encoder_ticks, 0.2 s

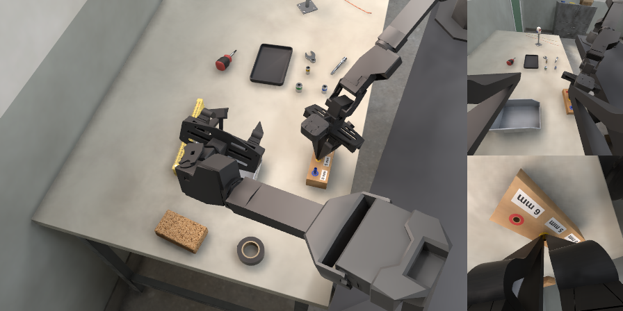R joints 65 47 72 1 36 -2, 313 82 47, 16 38 -91, -92 40 0, 3. L joints 11 10 105 71 67 63, 442 212 290, 4 -90 -44, -99 2 -14, 66. Camera 188 636 938, 30 -45 -84, -90 -43 -10
2789,2586,2870,2062,2456,2020,3,2177,2158,3248,2856,2815,2765,66

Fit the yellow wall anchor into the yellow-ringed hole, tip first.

2789,2586,2869,2063,2458,2020,18,2177,2158,3248,2856,2815,2765,66
